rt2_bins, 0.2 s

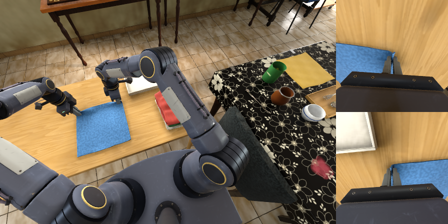R 553 91 23, -5 7 -100, -100 -2 5, 5. L 549 305 23, -5 -14 -99, 100 1 -5, 5. Base. Camera 36 -20 726, 45 -16 -88, -33 -94 0

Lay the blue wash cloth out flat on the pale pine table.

0 128 128 125 127 126 128 208 128 128 125 128 127 128 208 128 128 128
